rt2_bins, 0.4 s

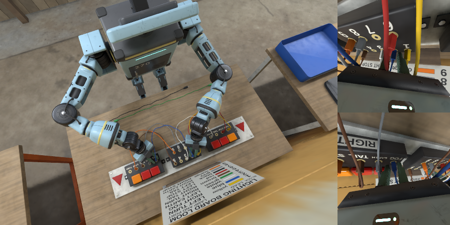R 617 -197 933, 57 31 -76, -48 87 -1, 20. L 680 17 932, 57 -34 -75, 52 86 0, 19. Base. Camera 689 -137 1885, -30 13 -95, 40 91 0

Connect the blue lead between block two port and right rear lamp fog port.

0 125 126 132 128 128 128 194 125 130 132 128 128 128 195 128 128 128
